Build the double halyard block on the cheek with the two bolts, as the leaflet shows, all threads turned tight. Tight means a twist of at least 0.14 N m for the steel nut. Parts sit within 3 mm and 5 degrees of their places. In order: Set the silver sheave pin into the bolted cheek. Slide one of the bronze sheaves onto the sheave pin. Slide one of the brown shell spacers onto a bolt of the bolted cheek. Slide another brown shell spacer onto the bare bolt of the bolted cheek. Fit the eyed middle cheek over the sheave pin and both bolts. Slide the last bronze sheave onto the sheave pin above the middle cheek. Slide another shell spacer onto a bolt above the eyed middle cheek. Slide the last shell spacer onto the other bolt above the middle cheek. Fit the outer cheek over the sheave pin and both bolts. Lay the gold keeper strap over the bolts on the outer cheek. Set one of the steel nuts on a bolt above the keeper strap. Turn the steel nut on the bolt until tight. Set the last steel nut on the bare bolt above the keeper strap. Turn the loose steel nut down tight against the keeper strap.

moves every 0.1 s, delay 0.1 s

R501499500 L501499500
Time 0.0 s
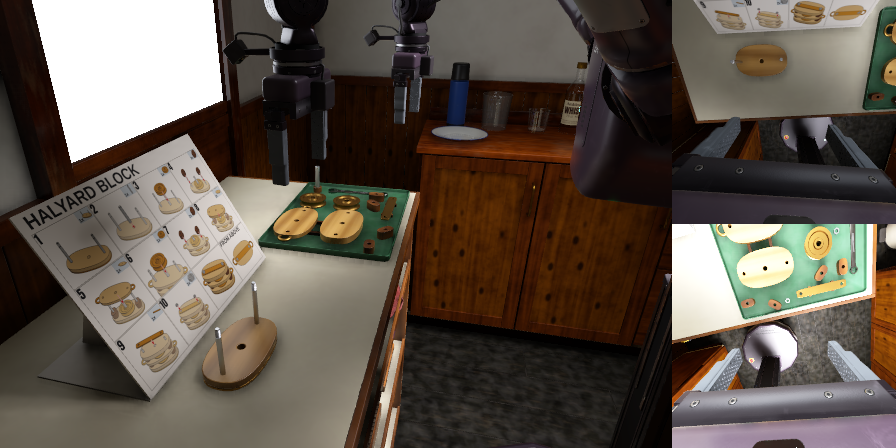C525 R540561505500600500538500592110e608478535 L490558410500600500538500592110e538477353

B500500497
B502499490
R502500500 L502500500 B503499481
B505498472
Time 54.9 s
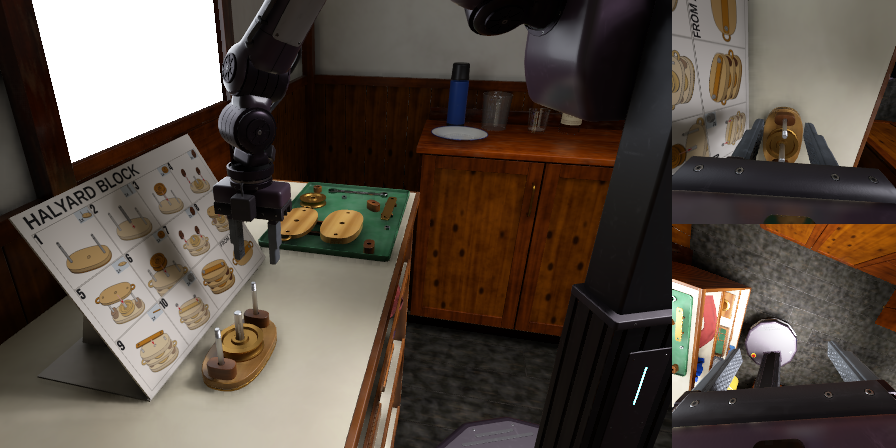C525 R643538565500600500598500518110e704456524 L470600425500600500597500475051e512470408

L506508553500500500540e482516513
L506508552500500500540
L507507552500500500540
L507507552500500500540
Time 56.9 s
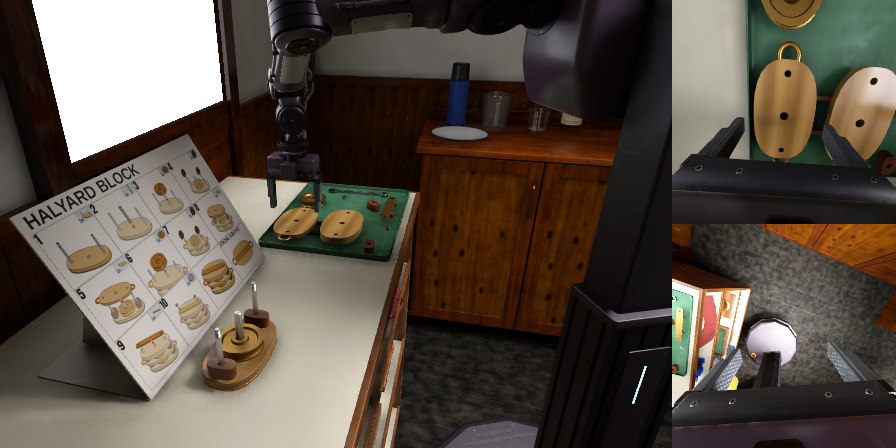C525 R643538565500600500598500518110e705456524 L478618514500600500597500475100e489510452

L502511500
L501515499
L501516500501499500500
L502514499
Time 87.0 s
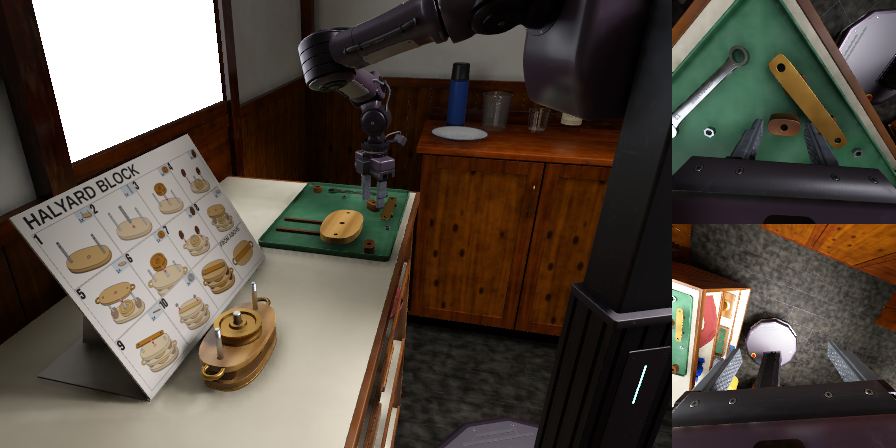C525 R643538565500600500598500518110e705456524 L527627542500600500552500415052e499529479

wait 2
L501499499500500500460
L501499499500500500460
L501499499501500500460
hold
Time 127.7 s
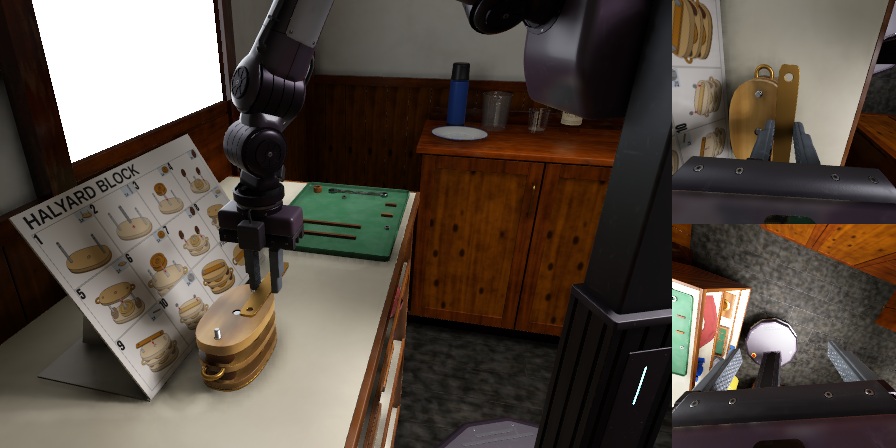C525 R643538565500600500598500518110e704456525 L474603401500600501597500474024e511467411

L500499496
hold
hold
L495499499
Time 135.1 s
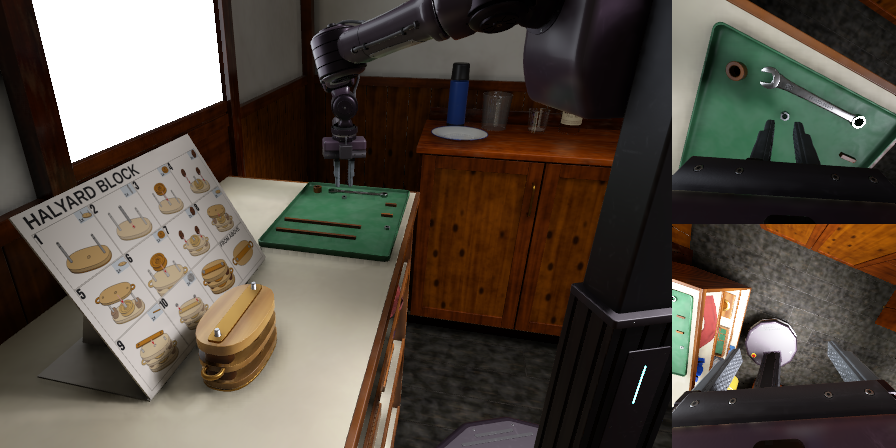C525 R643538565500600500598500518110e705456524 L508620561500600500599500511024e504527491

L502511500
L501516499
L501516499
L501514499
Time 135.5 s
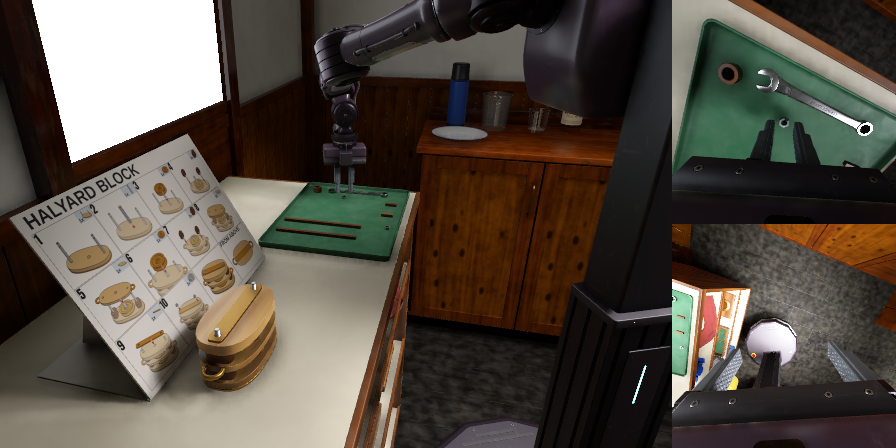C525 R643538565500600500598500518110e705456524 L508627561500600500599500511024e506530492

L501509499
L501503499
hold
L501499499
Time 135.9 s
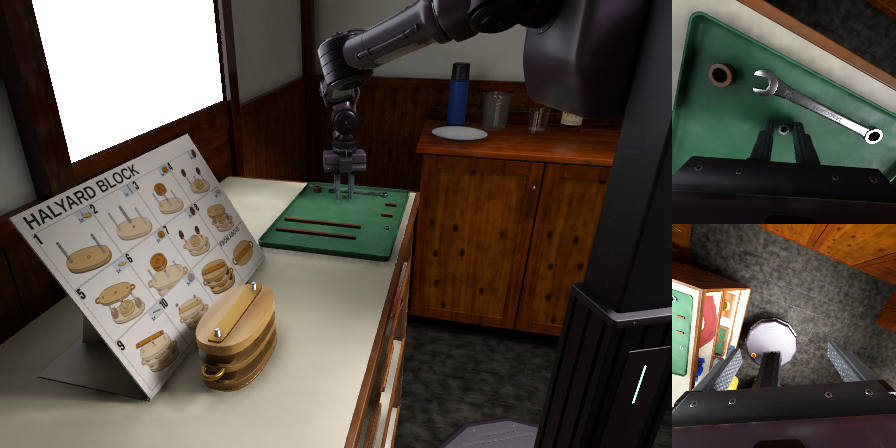C525 R643538565500600500598500518110e705456524 L508630561500600500599500511024e507531493

L501499499501500500477
hold
hold
hold
hold
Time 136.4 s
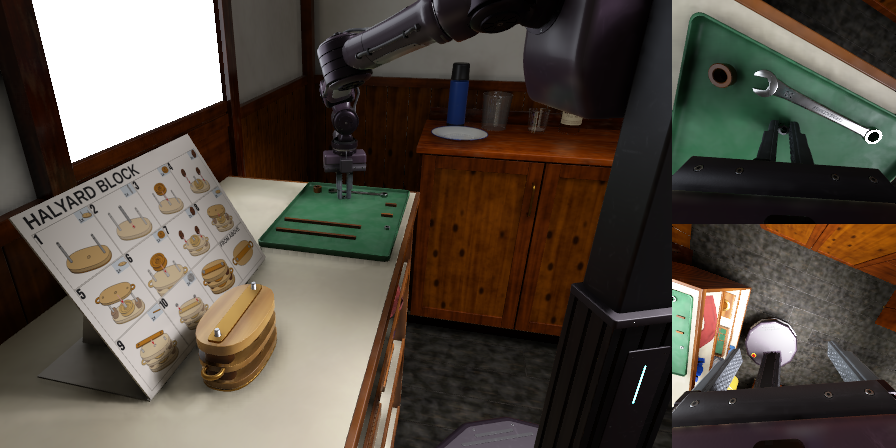C525 R643538565500600500598500518110e705456524 L508630561500600501599500511013e507531492

hold
L501496498
L501492498
L501486499
L501480499
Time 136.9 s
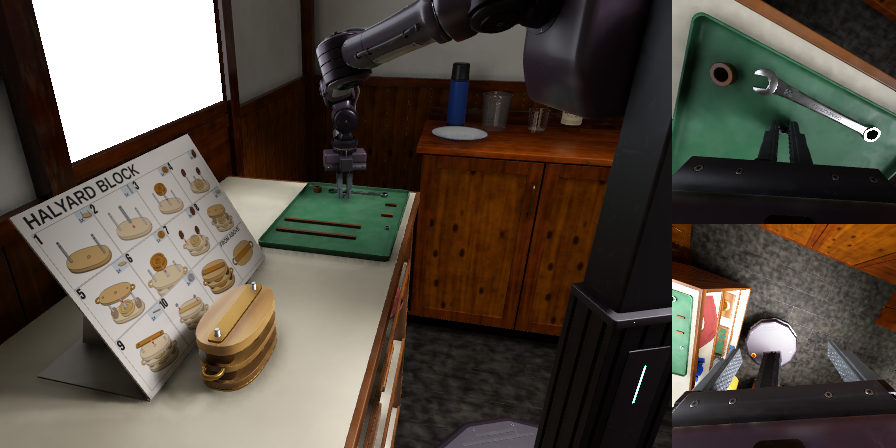C525 R643538565500600500598500518110e705456524 L508628561500600501599500511012e506530491

L501478499
L500482499
L501488498
hold
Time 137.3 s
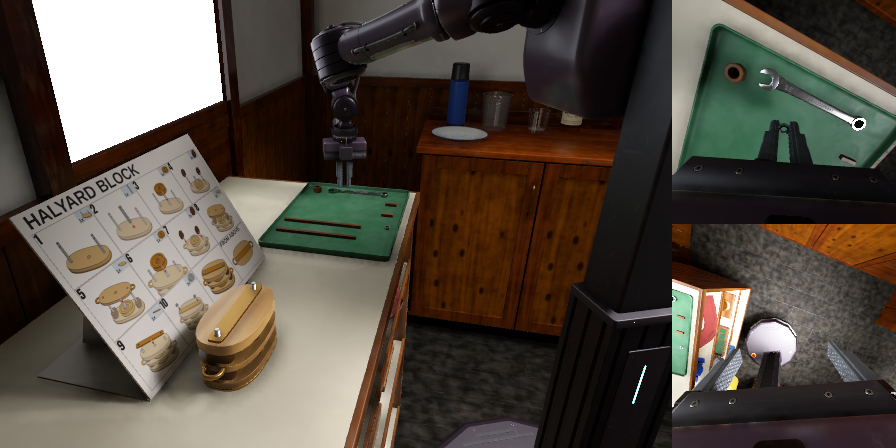C525 R643538565500600500598500518110e705456524 L508620561500600501599500511012e504527490

hold
hold
L498497489500497500500
L495496477500494500500
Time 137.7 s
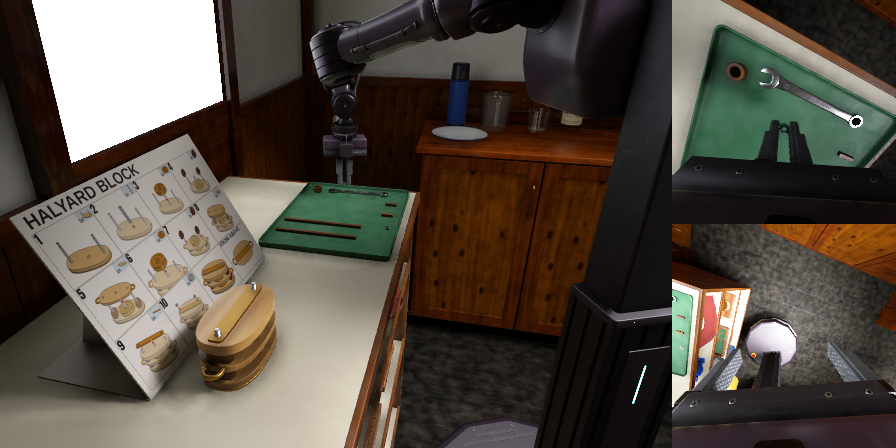C525 R643538565500600500598500518110e705456524 L508619561500600501599500512012e503527488

L491495463500491500500e482492470
L488494452500489500500
L487494447500488500500
L487494448501488499500
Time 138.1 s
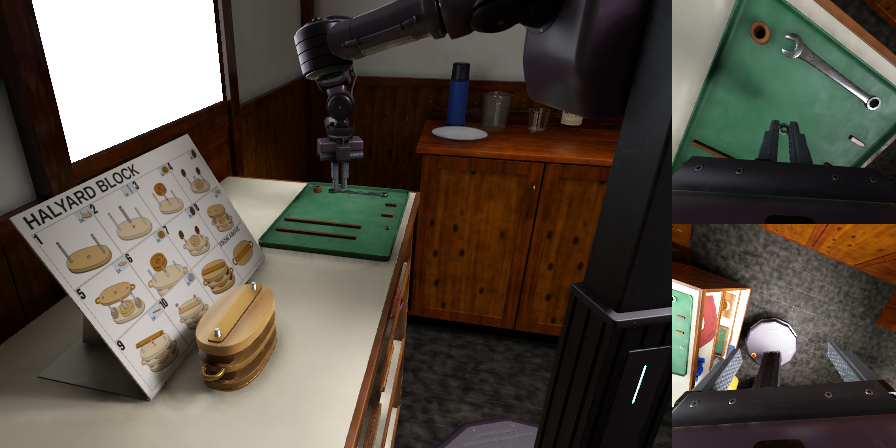C525 R643538565500600500598500518110e705455524 L503617543499600501596501526012e494522471

L487493449501487499500
L487493448500487500500
L487493448500488500500
L487493448500488500500
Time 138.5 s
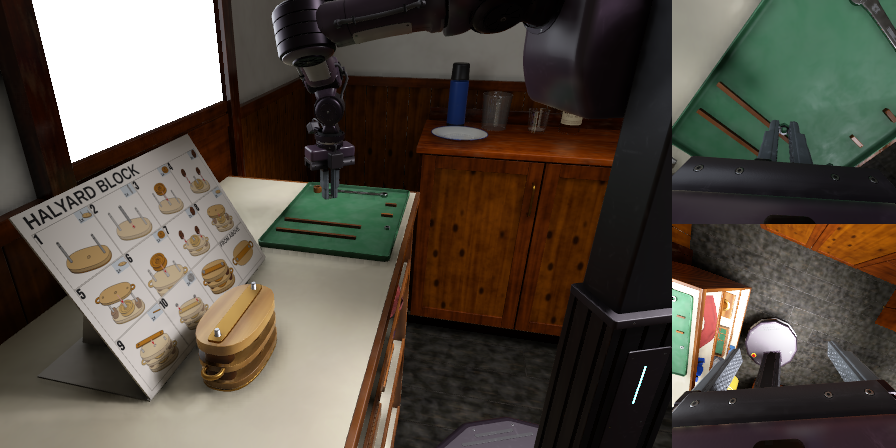C525 R643538565500600500598500518110e705455524 L497614521499600502590500544012e489510451

L487493448500487500500
L487494447500487500500
L487494447501487500500
L487493448501487500500e510466471
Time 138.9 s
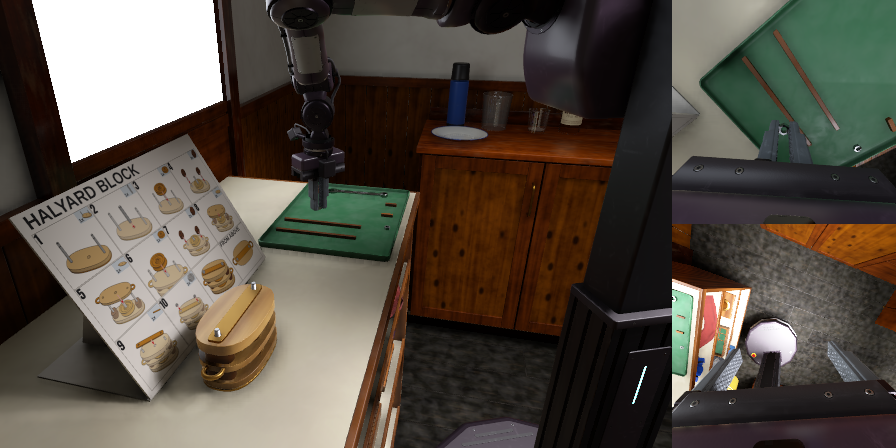C525 R643538565500600500598500518110e705456524 L491612498499600502579500561012e491493436

L487493448500488500500
L487493448500488500500
L487493447500487500500
L487493448501487500500
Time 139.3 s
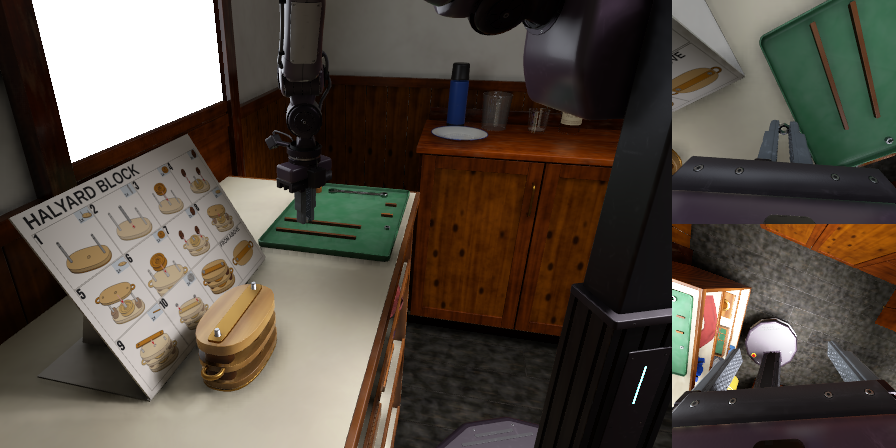C525 R643538565500600500598500518110e705456524 L484609475498600502566500575012e497479426

L486494448501487501500
L487494448500488501500
L487493447500488500500
L486493447500487500500
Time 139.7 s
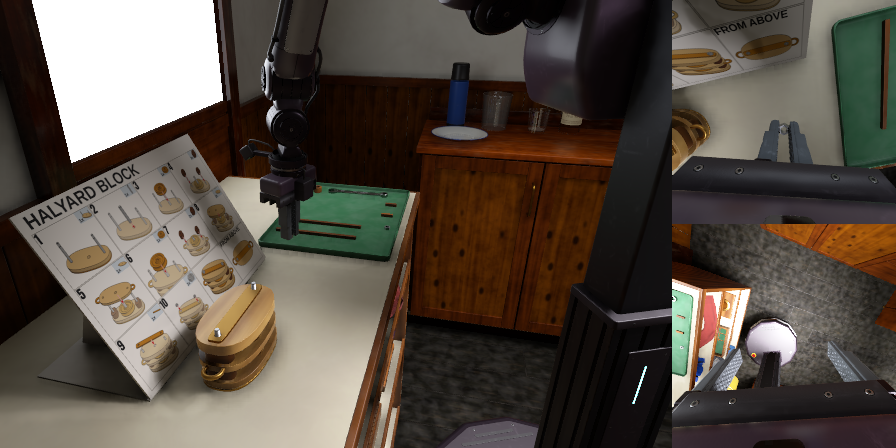C525 R643538565500600500598500518110e705456524 L478607452497600502550499587012e503470420

L486493448500487501500
L487493448500487501500
L487493448500488501500
L487494448500488501500
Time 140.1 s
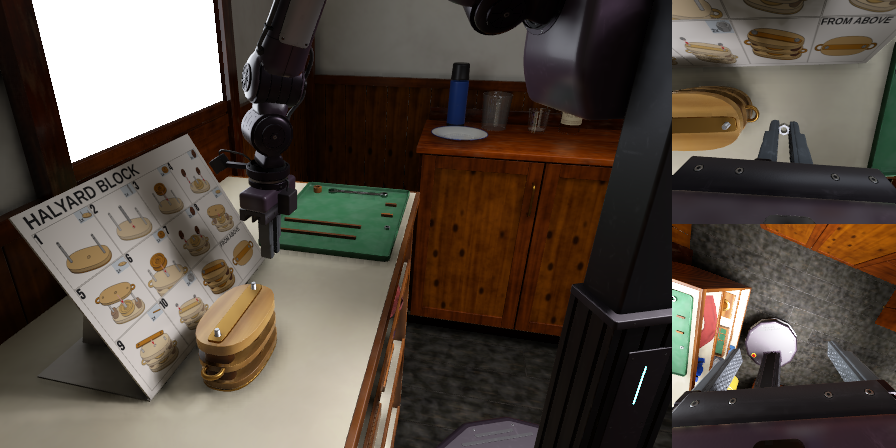C525 R643538565500600500598500518110e704456525 L472604429496600502532500595012e508466415

L487494448500487500500
L487493448500487500500
L486493447500487501500
L487493448500487501500
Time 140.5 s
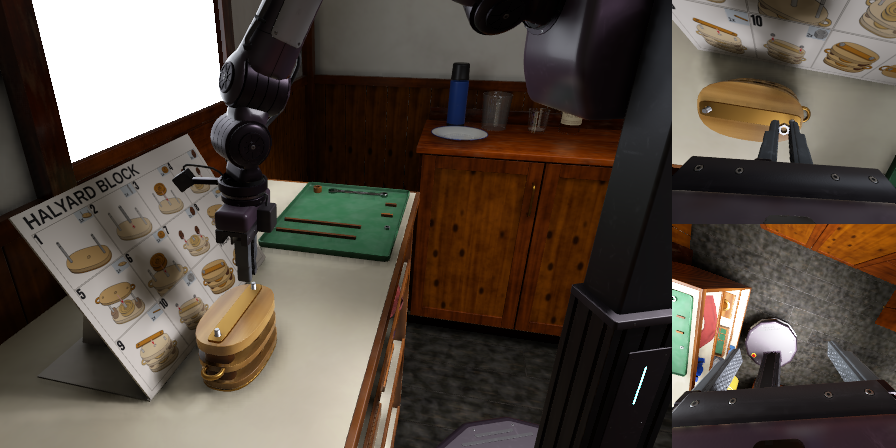C525 R643538565500600500598500518110e704456525 L465601406495600501513500599012e511467411

L488494451500488501500
L490496457500490501500
L494502472499494500500
L497507487499497500500
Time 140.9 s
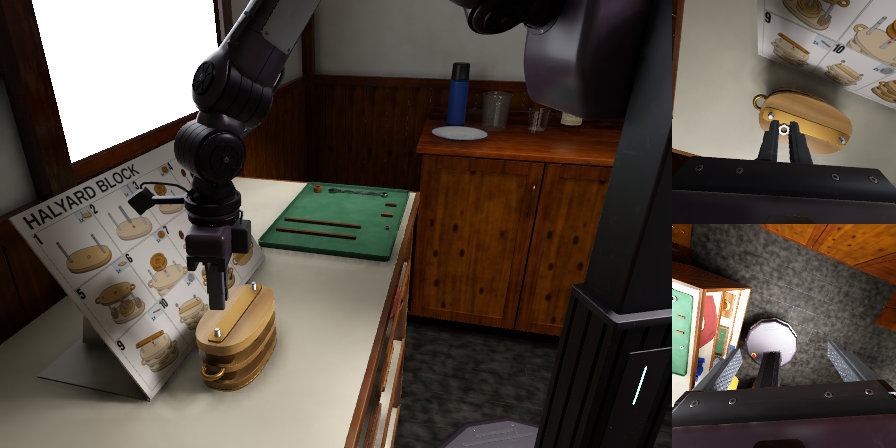C525 R643538565500600500598500518110e704456525 L461599388494600501497499600012e512471407

L499506496
hold
L502499499
hold
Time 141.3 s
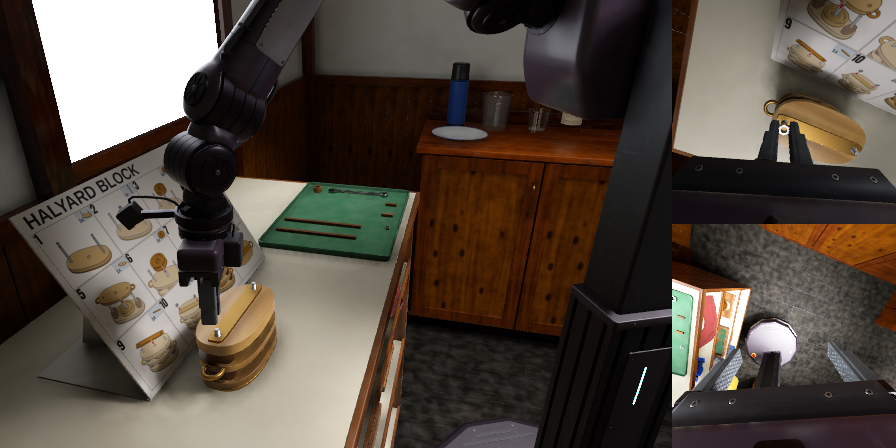C525 R643538565500600500598500518110e704456525 L459602385495600500495500600012e511474406

hold
hold
L503504500
L504507501
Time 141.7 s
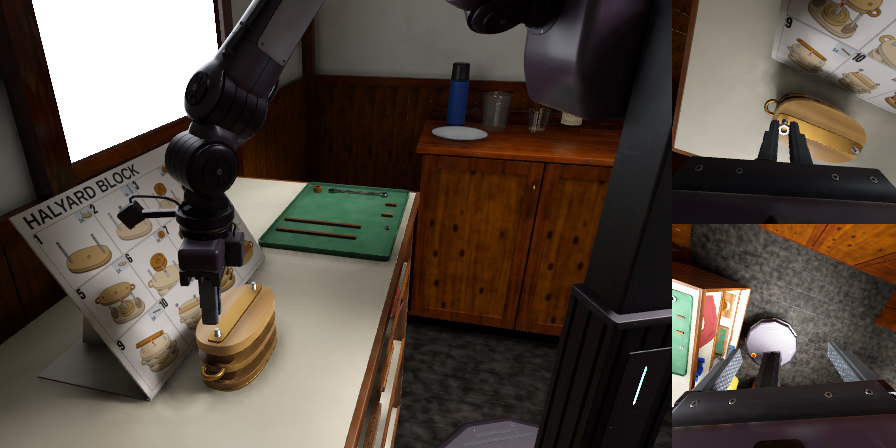C525 R643538565500600500598500518110e704456525 L460602384494600500495500600012e511474406

L503508501
L502507500
hold
hold
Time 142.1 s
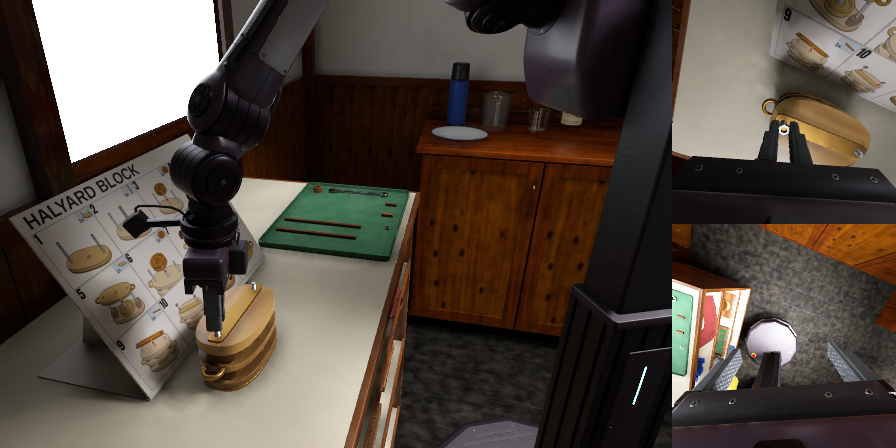C525 R643538565500600500598500518110e704456525 L461605385495600500495500600012e510476406

hold
L501501500
L501503500
L501504500
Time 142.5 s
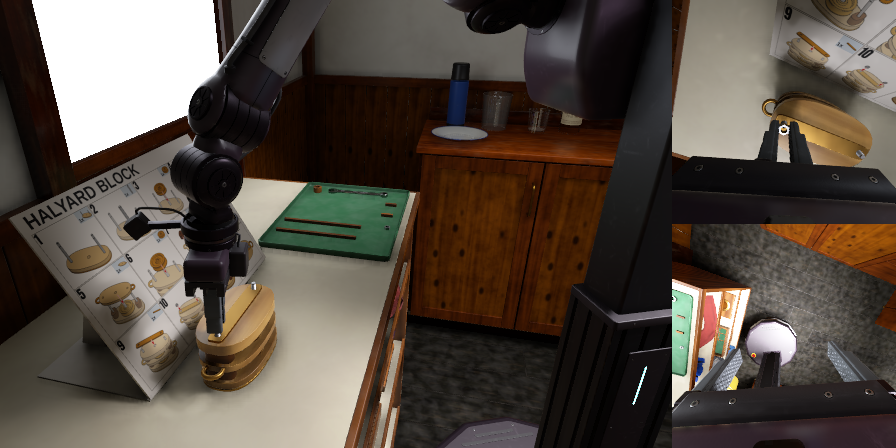C525 R643538565500600500598500518110e704456525 L461606385494600500495500600012e510477406

L501504499
L502504499
L502503499
hold
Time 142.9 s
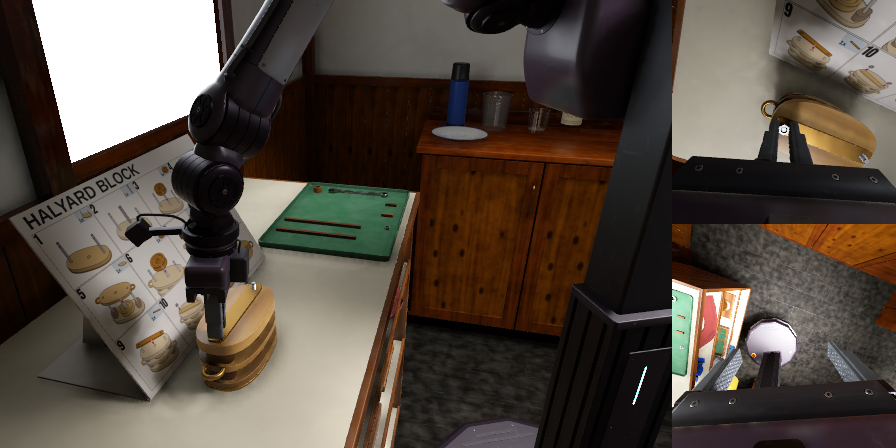C525 R643538565500600500598500518110e704456525 L461608385494600500495500600012e510478406

L501501500
hold
hold
L501499499
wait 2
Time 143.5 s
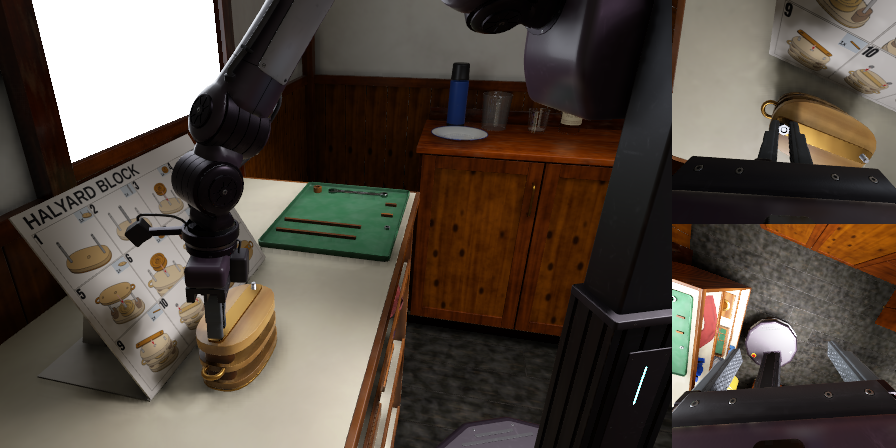C525 R643538565500600500598500518110e704456525 L461608385495600500495500600012e510478406

hold
L501500499500500500510
L501500499500500500509
hold
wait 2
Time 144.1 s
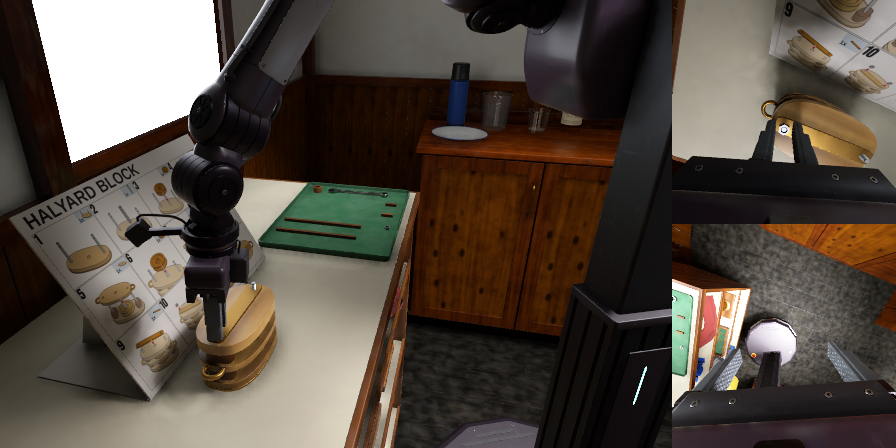C525 R643538565500600500598500518110e704456525 L460608385495600500495500600021e509478406

hold
hold
L502499500500500498500
L502499500501500497500
L502499500501500496500
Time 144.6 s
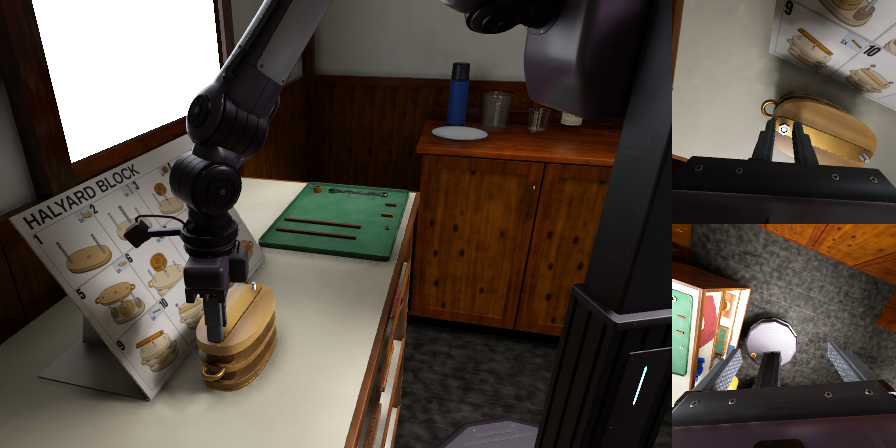C525 R643538565500600500598500518110e704456525 L461608385497600500495500600021e509479406

hold
L501499499500500499500
hold
hold
